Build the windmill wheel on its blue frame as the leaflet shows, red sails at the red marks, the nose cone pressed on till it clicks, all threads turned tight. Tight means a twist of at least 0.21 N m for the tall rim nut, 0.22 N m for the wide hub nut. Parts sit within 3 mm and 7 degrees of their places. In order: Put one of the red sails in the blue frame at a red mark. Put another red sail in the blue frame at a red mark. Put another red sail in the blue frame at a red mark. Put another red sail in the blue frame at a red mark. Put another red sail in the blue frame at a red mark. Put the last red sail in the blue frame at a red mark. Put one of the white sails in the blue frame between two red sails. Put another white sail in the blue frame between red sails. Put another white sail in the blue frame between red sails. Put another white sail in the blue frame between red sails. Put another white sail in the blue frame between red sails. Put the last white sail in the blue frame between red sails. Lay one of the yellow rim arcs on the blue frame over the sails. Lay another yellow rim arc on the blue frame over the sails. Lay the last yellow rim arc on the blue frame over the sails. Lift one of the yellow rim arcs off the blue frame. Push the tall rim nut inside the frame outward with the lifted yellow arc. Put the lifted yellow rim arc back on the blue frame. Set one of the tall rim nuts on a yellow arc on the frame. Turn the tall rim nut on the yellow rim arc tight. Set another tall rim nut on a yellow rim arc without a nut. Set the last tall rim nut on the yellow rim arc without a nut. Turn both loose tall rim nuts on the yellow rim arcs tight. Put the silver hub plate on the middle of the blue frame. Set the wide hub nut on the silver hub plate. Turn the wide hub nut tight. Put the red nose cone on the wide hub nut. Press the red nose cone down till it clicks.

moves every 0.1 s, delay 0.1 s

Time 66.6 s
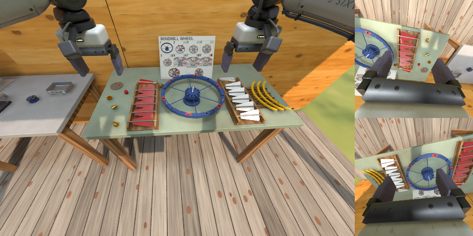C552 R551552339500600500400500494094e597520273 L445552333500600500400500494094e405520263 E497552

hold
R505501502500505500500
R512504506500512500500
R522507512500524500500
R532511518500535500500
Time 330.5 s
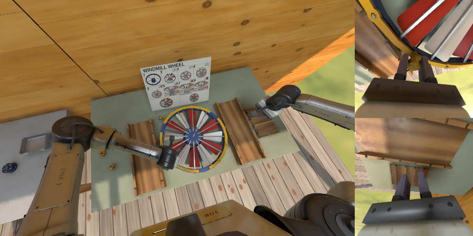C569 R612655314499600500444500583022e653572254 L491677255499600500587501451027e419595272 E485569

hold
hold
L501499501500500500510
L501499501500500500507
hold
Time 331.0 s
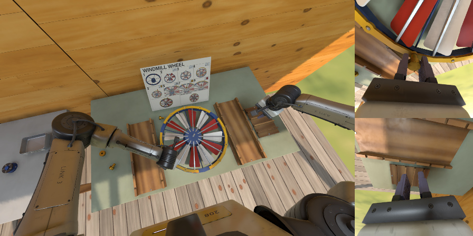C569 R612655314499600500444500583022e653572254 L491677255499600500584501445027e420595273 E485569

hold
hold
hold
L500500500500498500500
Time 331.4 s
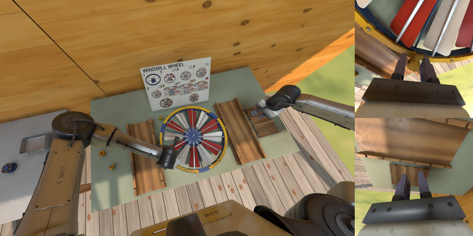C569 R612655314499600500444500583022e653572254 L491676255499600500584501445034e420594273 E485569

L500500500500489500500
L500501500500479500500
L499501499500481500500
hold
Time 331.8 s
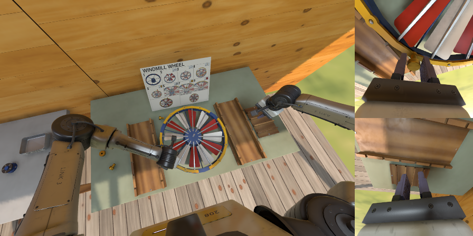C569 R612655314499600500444500583022e653572254 L491676255499600500593501464034e418598271 E485569

hold
hold
L500500500500500500492
hold
hold
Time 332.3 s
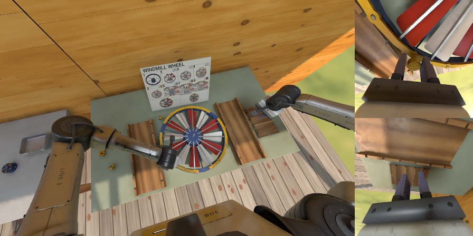C569 R612655314499600500444500583022e653572254 L491676255499600500594501465034e418598271 E485569

hold
L500500500500500500492
hold
L500500500500500500492
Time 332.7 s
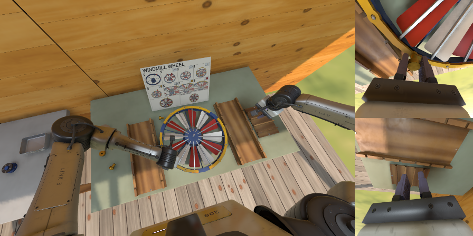C569 R612655314499600500444500583022e653572254 L491676255499600500594501465027e418598271 E485569

hold
L500500500500506500500
L500500500500517500500
L501500500500527499500
L501500500500531499500
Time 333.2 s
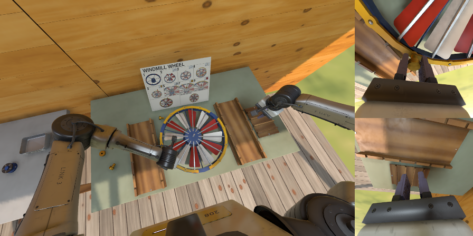C569 R612655314499600500444500583022e653572254 L491676255499600500588501452027e419596272 E485569

L501500500500531499500
L501500500500531500500
L501500500500531500500
L500500500500532500500e504494503
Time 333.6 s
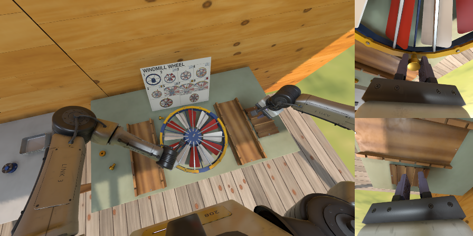C569 R612655314499600500444500583022e653572254 L491676255499600500555501416027e424588276 E485569

L500500499500532499500
L500500499500532500500e506492504
L501500500500531500500
L501500500500532500500
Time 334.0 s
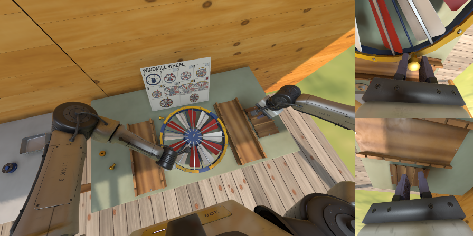C569 R612655314499600500444500583022e653572254 L491676255499600500515501401027e427585278 E485569

L500500499500527500500
L500500499500515500500
hold
hold
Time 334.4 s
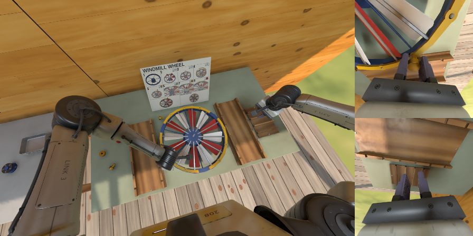C569 R612655314499600500444500583022e653572254 L491676255500600501491501400027e430582279 E485569

L500500500500501500515
hold
hold
hold
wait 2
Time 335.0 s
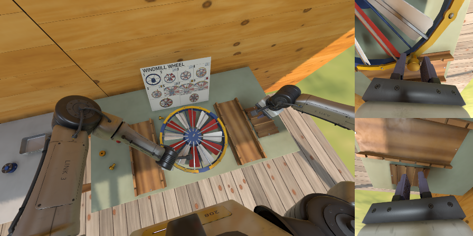C569 R612655314499600500444500583022e653572254 L491676255500600500490500400042e430581279 E485569

L500499500
L500495500
L500489500500499500500
L497481500500493499500
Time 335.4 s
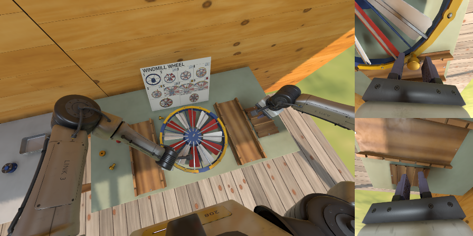C569 R612655314499600500444500583022e653572254 L491675255500600501490501400042e430581279 E485569

L493476499500484498500
L487480498500470496500
L483488498501457495500
L479495498502449494500e447526473
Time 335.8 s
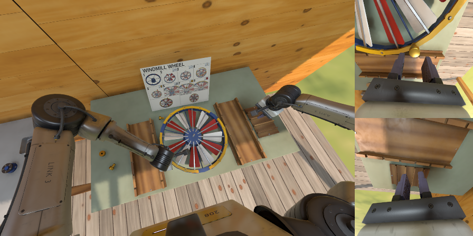C569 R612655314499600500444500583022e653572254 L486667255504600502529501404042e417579276 E485569

L477498498504445494500e448533467
L476500498505444495500
L477501498506444496500
L476500499507444497500
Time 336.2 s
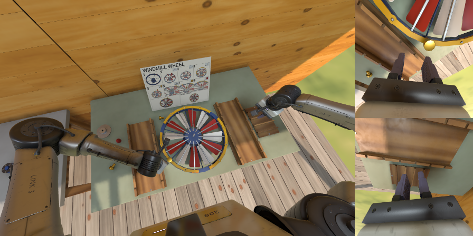C569 R612655314499600500444500583022e653572254 L478666254507599512583501444042e402589265 E485569

L475500499507444498500
L474500498508444500500
L474500498508444501500
L474500497507444503500
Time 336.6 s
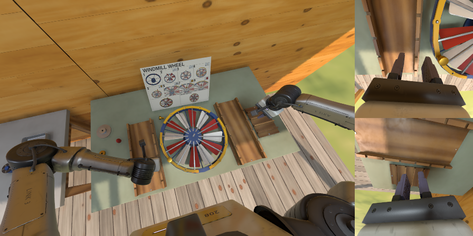C569 R612655314499600500444500583022e653572254 L468666253494597523598501520042e392601252 E485569

L473500496507444504500
L473500495506444506500
L473499495505444506500e499515485
L474499494503444507500e498503495
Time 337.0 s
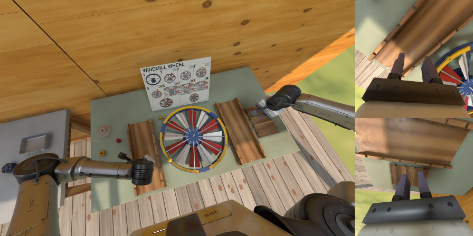C569 R612655314499600500444500583022e653572254 L457665252471594518554501584042e389611242 E485569

L474499494502444508500e496502493
L475499493500444508500e494506485
L477500491498444507500
L477500491497444507500
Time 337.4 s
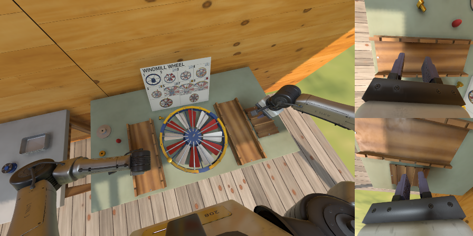C569 R612655314499600500444500583022e653572254 L445665248458589485468501595042e386615235 E485569

L478500492496445507500
L479501492495445506500
L481503492494444505500
L481507493494444504500
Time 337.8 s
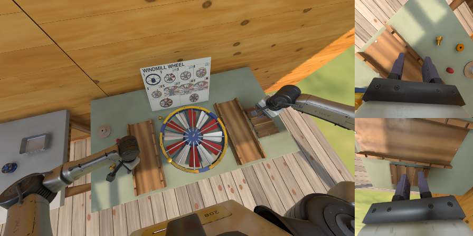C569 R612655314499600500444500583022e653572254 L438665245472585455415501553042e382616226 E485569

L482511494493445502500e481492465
L483515495493445500500
L483516497493444499500
L483516498494444498500
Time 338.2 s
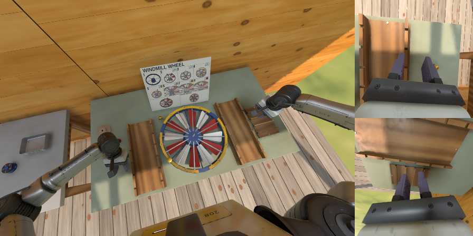C569 R612655314499600500444500583022e653572254 L430671243521578441406500467042e373613207 E485569

L483516500494444496500
L482516501495445495500
L482516502497445494500
L481516503498444493500
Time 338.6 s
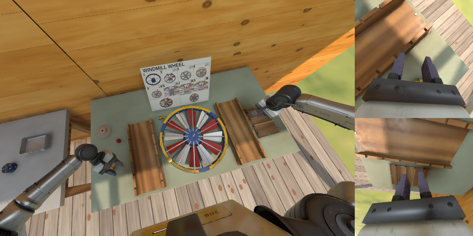C569 R612655314499600500444500583022e653572254 L424676243559572464448499414042e369608194 E485569

L479517504500444493500
L478517505501444493500
L477516505502445493500
L478514504503450494500
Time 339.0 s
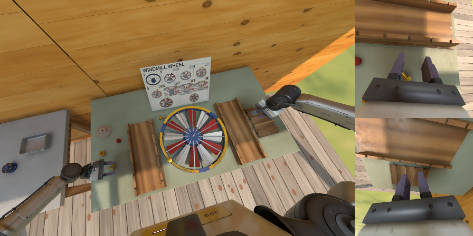C569 R612655314499600500444500583022e653572254 L414684245572564526534499406042e366600174 E485569

L480513503504456495500
L483512503504463497500
L487510501503471498500
L491506500503481499500
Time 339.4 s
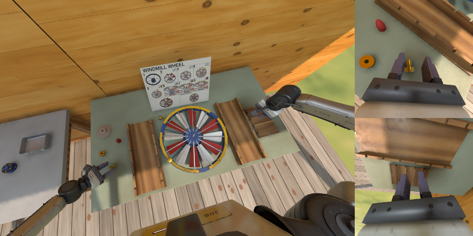C569 R612655314499600500444500583022e653572254 L405688246551559563578499437042e370602162 E485569

L496502500502491500500
L500501501501497500500
L501500501
hold
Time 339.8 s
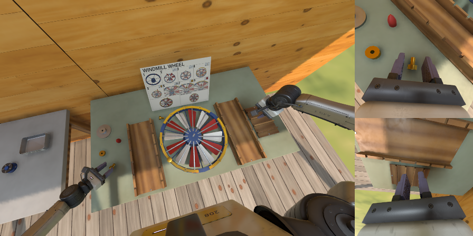C569 R612655314499600500444500583022e653572254 L404689247546558568583500444042e372604159 E485569

hold
hold
L501508500
L501516500500499500500e511518496
